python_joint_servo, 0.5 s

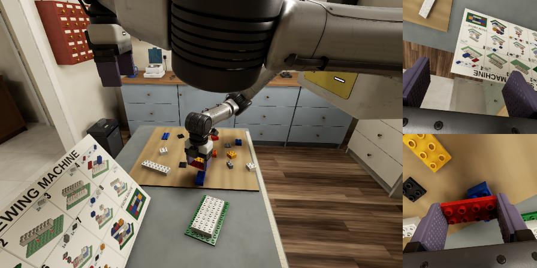R joints 31 21 -57 100 37 -99 -2, 430 -85 70, 0 -1 -100, -86 51 -1, 63. L joints 93 14 -78 70 88 -103 56, 614 49 442, 0 0 -100, 0 100 0, 94. Torso joints 480. Base. Camera 437 516 549, -3 -86 -50, -100 3 0
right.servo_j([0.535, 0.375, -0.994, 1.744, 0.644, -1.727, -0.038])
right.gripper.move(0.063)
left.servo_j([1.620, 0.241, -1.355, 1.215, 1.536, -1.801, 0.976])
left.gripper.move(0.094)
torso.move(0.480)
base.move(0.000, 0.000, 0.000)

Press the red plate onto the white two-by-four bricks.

right.servo_j([0.548, 0.145, -1.114, 1.647, 0.558, -1.757, 0.018])
right.gripper.move(0.053)
